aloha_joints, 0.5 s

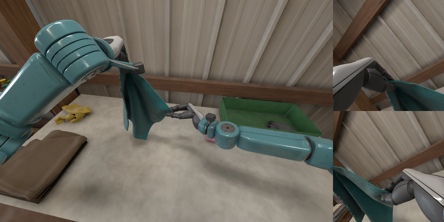R joints 64 50 -84 114 153 24 -2, 529 -52 227, 21 96 -18, 98 -21 0, 0, tips 15 37 125, 21 51 126, 4 50 125. L joints 81 24 -52 120 19 -101 63, 555 87 409, 55 -7 -83, -83 -5 -55, 0, tips 14 -38 126, 21 -50 125, 5 -50 126. Torso joints 317. Base. Head -5 42. Camera 148 -7 580, 74 -6 -67, -9 -100 0
[1.415, 0.419, -0.913, 2.100, 0.326, -1.765, 1.102, 0.00, 0.014, -0.038, 0.126, 0.021, -0.050, 0.125, 0.005, -0.050, 0.126, 1.115, 0.881, -1.459, 1.988, 2.669, 0.418, -0.043, 0.00, 0.015, 0.037, 0.125, 0.021, 0.051, 0.126, 0.004, 0.050, 0.125, 0.317, 0.000, 0.000, 0.000, -0.087, 0.732]

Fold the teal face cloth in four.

[1.361, 0.497, -0.852, 2.179, 0.452, -1.698, 1.098, 0.00, 0.017, -0.055, 0.120, 0.021, -0.040, 0.122, 0.005, -0.045, 0.123, 1.047, 0.930, -1.259, 1.830, 2.394, -0.145, 0.192, 0.00, 0.016, 0.053, 0.120, 0.020, 0.041, 0.122, 0.004, 0.047, 0.123, 0.316, 0.000, 0.000, 0.000, -0.088, 0.733]
